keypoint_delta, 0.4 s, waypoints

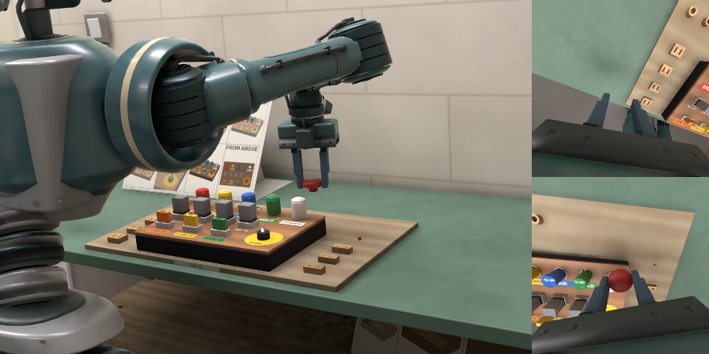R 56 408 1471, 1 100 0, 97 -1 -25, 38. L -430 367 1622, 0 100 0, 92 0 -40, 38. Base. Camera 530, -2 26 97, 100 9 0

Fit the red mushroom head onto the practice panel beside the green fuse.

R427501418500501482494501515 L500500500 B500500500
